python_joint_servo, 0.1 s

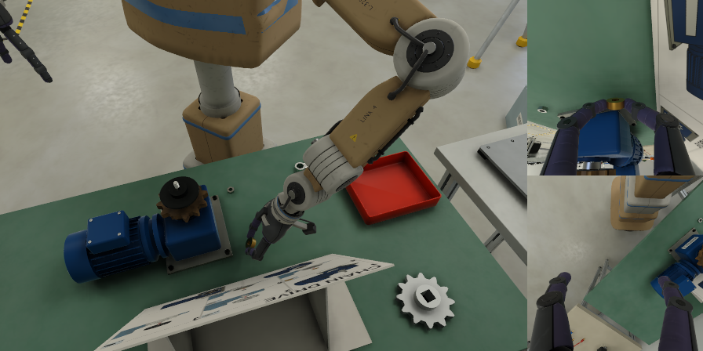R joints 121 25 -102 107 -83 27 81, 362 -189 340, 0 0 -100, 0 100 0, 126, tips 0 -74 146, 0 74 147. L joints 57 70 -100 100 -25 1 -39, 337 341 41, 25 -44 -86, 87 50 0, 21, tips 0 20 145, 0 -18 146. Torso joints 658. Base. Camera 603 595 718, -51 -38 -77, -54 84 -6
right.servo_j([2.105, 0.428, -1.773, 1.869, -1.452, 0.467, 1.420])
right.gripper.move(0.126)
right.move_thumb(0.000, -0.074, 0.146)
right.move_index(0.000, 0.074, 0.147)
left.servo_j([0.991, 1.220, -1.751, 1.739, -0.445, 0.025, -0.685])
left.gripper.move(0.021)
left.move_thumb(0.000, 0.020, 0.145)
left.move_index(0.000, -0.018, 0.146)
torso.move(0.658)
base.move(0.000, 0.000, 0.000)

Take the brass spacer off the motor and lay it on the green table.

right.servo_j([2.105, 0.427, -1.775, 1.866, -1.452, 0.467, 1.418])
left.servo_j([0.753, 1.277, -1.751, 1.754, -0.021, 0.038, -0.633])
left.gripper.move(0.006)
left.move_thumb(0.000, 0.006, 0.140)
left.move_index(0.000, 0.001, 0.138)
